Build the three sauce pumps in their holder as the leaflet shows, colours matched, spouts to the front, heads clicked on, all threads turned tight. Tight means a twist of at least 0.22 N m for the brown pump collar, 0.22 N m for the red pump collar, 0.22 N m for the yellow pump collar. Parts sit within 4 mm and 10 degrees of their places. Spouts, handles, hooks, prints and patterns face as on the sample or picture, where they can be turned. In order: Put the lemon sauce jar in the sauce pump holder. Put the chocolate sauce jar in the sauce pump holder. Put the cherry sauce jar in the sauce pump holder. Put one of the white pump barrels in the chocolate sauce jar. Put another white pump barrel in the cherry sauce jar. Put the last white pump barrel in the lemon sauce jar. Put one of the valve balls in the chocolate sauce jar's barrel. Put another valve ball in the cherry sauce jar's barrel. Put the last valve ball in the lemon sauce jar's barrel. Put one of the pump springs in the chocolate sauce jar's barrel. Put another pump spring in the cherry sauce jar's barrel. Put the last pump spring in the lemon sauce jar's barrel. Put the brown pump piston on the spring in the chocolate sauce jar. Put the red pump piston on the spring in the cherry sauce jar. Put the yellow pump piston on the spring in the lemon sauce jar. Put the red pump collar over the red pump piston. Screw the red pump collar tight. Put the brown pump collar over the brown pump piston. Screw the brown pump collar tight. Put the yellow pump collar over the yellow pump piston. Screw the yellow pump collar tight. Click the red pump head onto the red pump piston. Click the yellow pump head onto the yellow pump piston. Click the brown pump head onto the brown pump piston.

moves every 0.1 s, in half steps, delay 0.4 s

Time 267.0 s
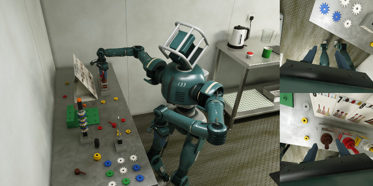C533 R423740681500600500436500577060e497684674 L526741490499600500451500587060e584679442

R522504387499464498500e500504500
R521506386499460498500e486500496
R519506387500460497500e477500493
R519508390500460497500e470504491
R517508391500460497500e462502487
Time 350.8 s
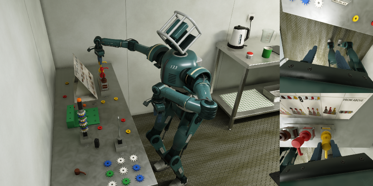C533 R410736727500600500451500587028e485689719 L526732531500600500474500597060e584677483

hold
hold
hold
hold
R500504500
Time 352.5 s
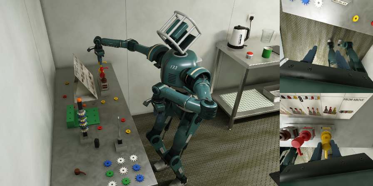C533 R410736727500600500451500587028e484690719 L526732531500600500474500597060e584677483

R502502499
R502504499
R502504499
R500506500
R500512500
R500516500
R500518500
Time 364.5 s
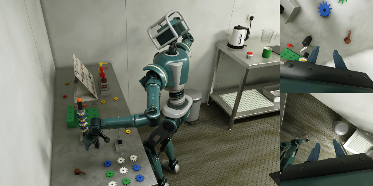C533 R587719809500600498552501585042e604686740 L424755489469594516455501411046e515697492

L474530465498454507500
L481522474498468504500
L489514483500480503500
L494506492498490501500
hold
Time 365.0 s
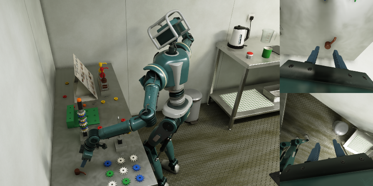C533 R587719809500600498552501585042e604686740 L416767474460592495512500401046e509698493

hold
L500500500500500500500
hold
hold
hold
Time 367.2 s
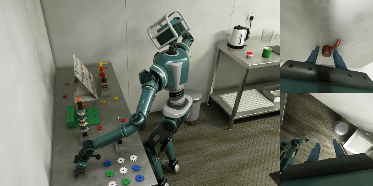C533 R587719809500600498552501585042e604686740 L406783472458591497506499400046e497711499

L500496500
L500482500
L500462500
L500442500
L500428500e516480487
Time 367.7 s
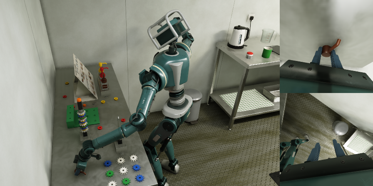C533 R587719809500600498552501585042e604686740 L406783472458591497506500400028e497711499

L500434500
L500452500
L500476500
hold
hold
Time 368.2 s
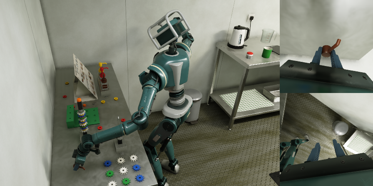C533 R588719809500600498552501585042e604686740 L406770472458591497506499400028e500707497

L500500500
L501498502
L513490516500498500500
L525478534
L541464554500496500500e559504491
L552452571502494499500e570510495
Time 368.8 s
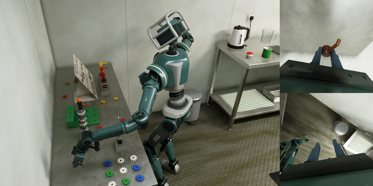C533 R587719809500600498552501585042e603687740 L406765472458591497506500400028e501705496

L555448581502492499500e566504496
L553448588502494499500e557500497
L549450592500494500500e543498499
L544452596500494500500e531500500
L536454599502492499500e513498500
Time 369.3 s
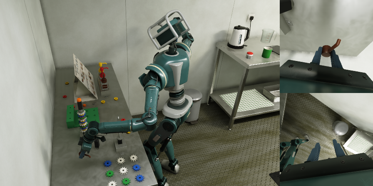C533 R587719809500600498552501585042e604687740 L415757485458591495510500400028e512706494

L532456603502492499500e494496499
L527460607502494499500e482492497
L523462608502494499500e466490496
L517464610502492499500e448488496
L512466611500492500500e426476498
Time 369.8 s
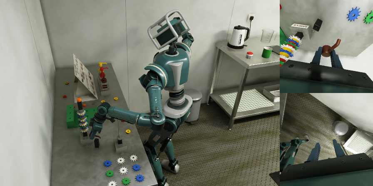C533 R587719809500600498552501585042e604686740 L427744509458590493516499401028e522706494

L509470613500492500500e410472503
L507472613502492499500
L504474613502492499500
L502480614502492499500
L501482615500492500500
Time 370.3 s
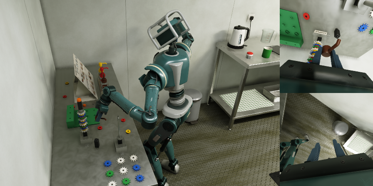C533 R587719809500600498552501585042e604687740 L432735537459590490523499403028e512702493

L499482614500490500500
L498486615502490499500
L496488616503492500500
L495490617501492502500e407432614
L495490615501490502500
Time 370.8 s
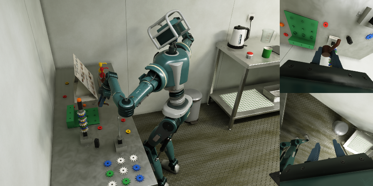C533 R587719809500600498552501585042e604686740 L433729567460590486530499405028e481687500

L493492616500490500500
L495496617502492499500
L495498617502492499500
L495500615501492502500
L496500616501490502500e482484628
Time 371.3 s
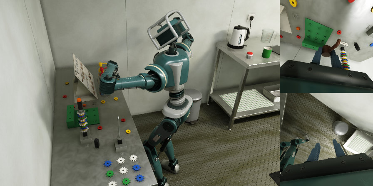C533 R587719809500600498552501585042e603687740 L432726596461590483538500408028e454669527

L496502616501490502500
L496502616501492502500
L496504616500492500500
L498504615500492500500
L496506616501490502500
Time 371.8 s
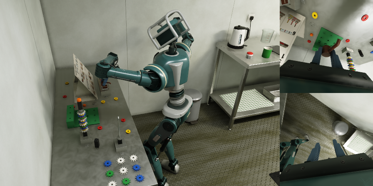C533 R587719809500600498552501585042e604687740 L430726627463591480546499411028e444663560

L498508615501490502500
L498508612501492502500
L499506607501492502500
L500508598501494502500
L500516570501496502500
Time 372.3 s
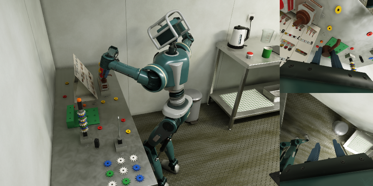C533 R587719809500600498552501585042e604686740 L430728657465591476554499416028e447666592

L497522538501498502500
L496516514
L497506503
hold
hold
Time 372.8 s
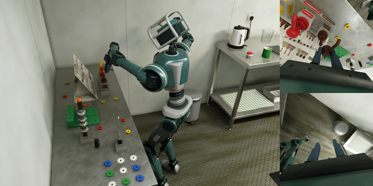C533 R588719809500600498552501585042e604686740 L430731681466591475559500420028e461673619

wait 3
L483502501500498500500
L466504502
L464510501500498500500
L474512500500498500500
L487508500
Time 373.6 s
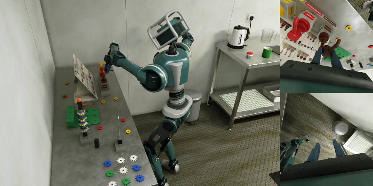C533 R587719809500600498552501585042e604686740 L430732681466591475559500420028e463676622

hold
hold
hold
L500500500
L500504500
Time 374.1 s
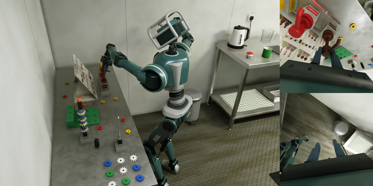C533 R587719809500600498552501585042e604686740 L423734682467591474561500421028e465679624

L500510500
L500514500
L500512500
L500512500
L500512500
L500516500
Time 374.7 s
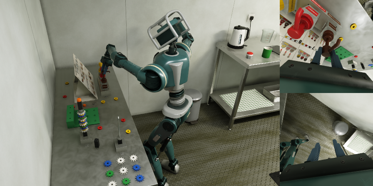C533 R587719809500600498552501585042e604686740 L423736682467591474561500421028e465679624

L500518500
L500518500
L500518500
L498500501500500500500
L500500500
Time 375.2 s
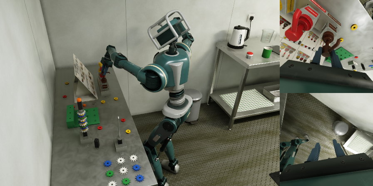C533 R588719809500600498552501585042e604686740 L423738682466591474561500421028e465680625

hold
hold
hold
hold
L500502500499500498500
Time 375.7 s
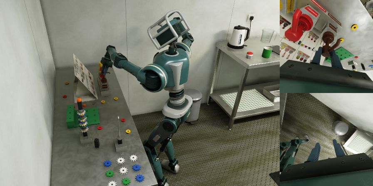C533 R587719809500600498552501585042e604687740 L423738682466590474561500421028e465680625

L500506500
L502510499
L502516499
L500520500
L500526500
L500530500
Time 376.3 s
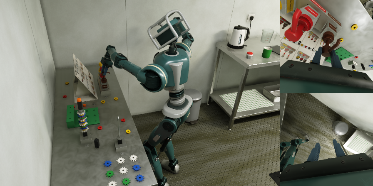C533 R588719809500600498552501585042e604686740 L423738682466590474561500421028e465681625

L500530500
L500530500
L500536500
L500540500
L499546498
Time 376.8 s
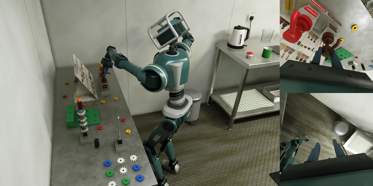C533 R588719808500600498552501585042e604686740 L423739682465590474561500421028e465682625

L499550498
L496504501499500496500
L498504501
hold
hold
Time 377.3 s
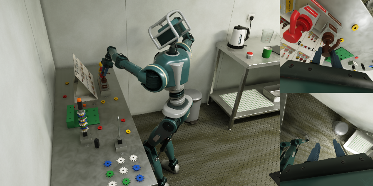C533 R588719808500600498552501585042e604686740 L423739682464590474561501421028e466682626

hold
hold
L498502501500500500500
hold
hold
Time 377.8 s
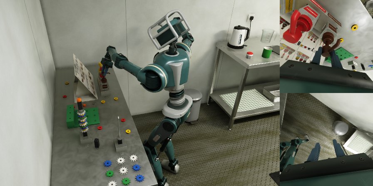C533 R588719809500600498552501585042e604687740 L423739682466590473561500421028e466682626

L500502500
L500502500500500500514
L502504499
L500504497500500497500
hold
L500492500
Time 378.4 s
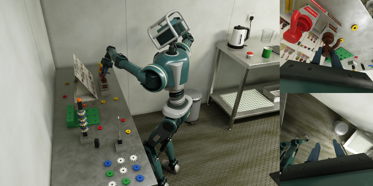C533 R588719809500600498552501585042e604686740 L423739682466590473561500421029e466682626

L500470500
L504448502502500499500
L518432503507500492500
L539428510515500483540
L557438513520500474540
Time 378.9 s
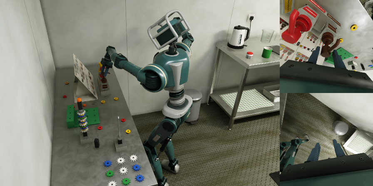C533 R587719809500600498552501585042e604686740 L423739682467591473561499421042e465682625

L572452516525500467540
L576460518525500464532
L568462517523500468500
L551474513517500476500
L533484506511500486500
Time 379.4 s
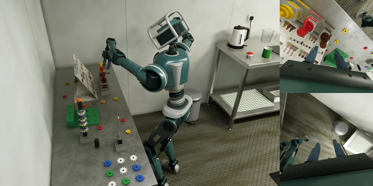C533 R587719809500600498552501585042e604686740 L432723684480597484561499421057e462672620

L515494503
L504498502502500496500
hold
hold
hold
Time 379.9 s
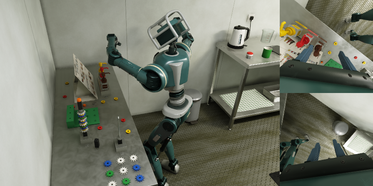C533 R587719809500600498552501585042e604686740 L446715687500600500561500421085e456669613

hold
hold
hold
hold
hold
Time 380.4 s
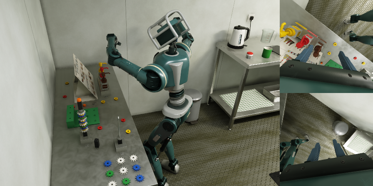C533 R587719809500600498552501585042e604686740 L446715687502600500561499421085e456669613

hold
hold
hold
hold
hold
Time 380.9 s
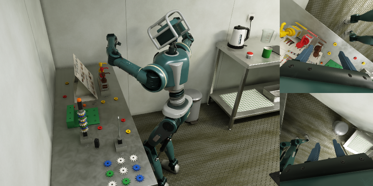C533 R587719809500600498552501585042e604686740 L446715687502600500561499421085e456669613

done
